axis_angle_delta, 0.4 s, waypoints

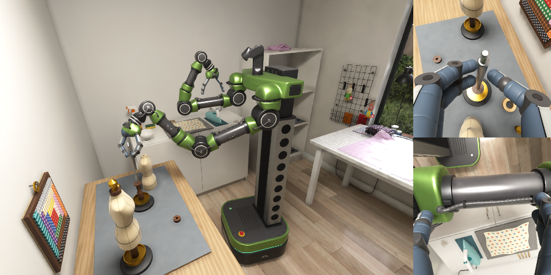R 252 -230 1283, 0 0 -100, 100 0 0, 126, tips 0 -75 146, 12 74 147, -12 74 147. L 769 279 1151, 11 69 -72, 99 -16 0, 13, tips 0 15 145, 12 -14 147, -12 -15 147. Base. Camera 575 1137 1599, -17 -89 -43, -98 21 -5

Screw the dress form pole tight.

right position: 0.0 0.0 0.0
left position: 0.1 0.0 0.1; rotation: 0.04 -0.01 1.00 22.3; gripper: 1.4; thumb: 0.0 0.1 0.0; index: 0.0 0.1 0.0; middle: 0.0 0.0 0.0
base: 0.0 -0.1 0.0
